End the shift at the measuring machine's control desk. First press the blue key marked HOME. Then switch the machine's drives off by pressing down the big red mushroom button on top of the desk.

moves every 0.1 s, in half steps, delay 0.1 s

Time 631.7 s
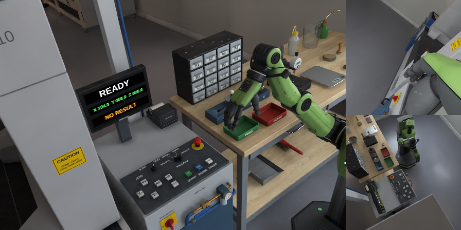C536 R540659453501600499417500444096t515488623i521606624m504606625r487607622e596669488

hold
R500498500e500498500
R500490500e500492500
R500482500e500482500
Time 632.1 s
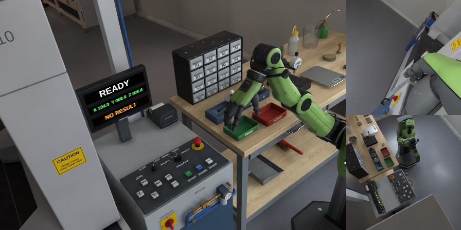C536 R540659453501600499417500444096t515488623i521606624m504606625r487607622e596669488

R500472500e500474500
R500464500e500466500
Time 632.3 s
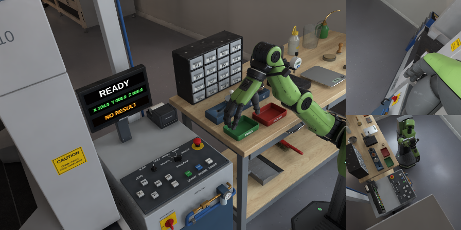C536 R540657453501600499417500444096t515488623i521606624m504606625r487607622e596667488

R500456500e506452504
R500450500e518436513
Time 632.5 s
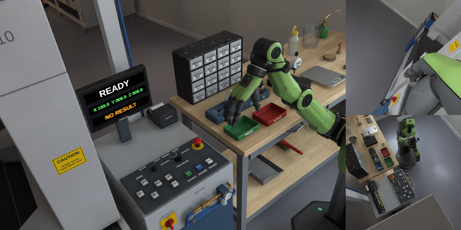C536 R540652453501600499417500444096t515488623i521606624m504606625r487607622e596661488

R500444500e525430516
R500446500e514440510
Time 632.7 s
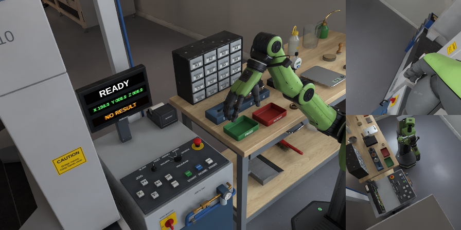C536 R540648453501600499417500444096t515488623i521606624m504606625r487607622e598657489

R499448498e505452502
R497454497e499456498
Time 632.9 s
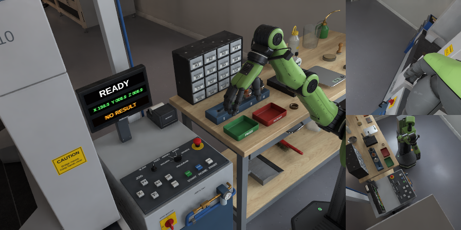C536 R541642453500600499417499444096t515488623i521606624m504606625r487607622e599650491

R497452499e500454500
R500450500e501454502
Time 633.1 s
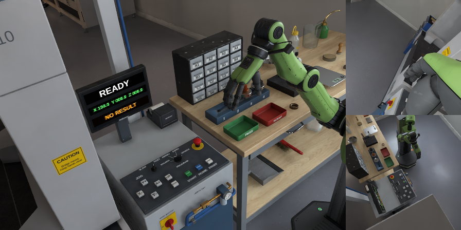C536 R540637453500600499417499444096t515488623i521606624m504606625r487607622e599645490

R500450500e501454502
R499452498e500456500
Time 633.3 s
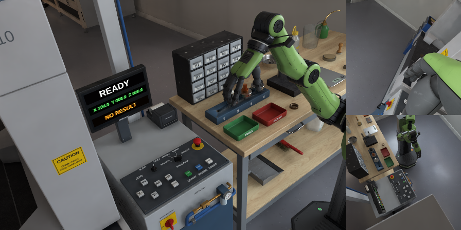C536 R541631453500600499417499444096t515488623i521606624m504606625r487607622e599637491

R497452499e500456500
R499452498e500454500
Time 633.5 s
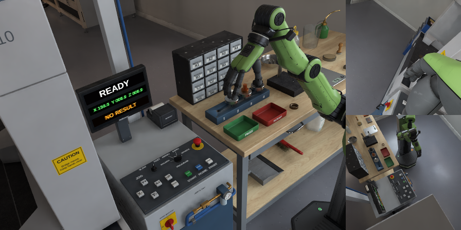C536 R541627453500600499417499444096t515488623i521606624m504606625r487607622e599635491

R500452500e501454502
R500452500e500454500
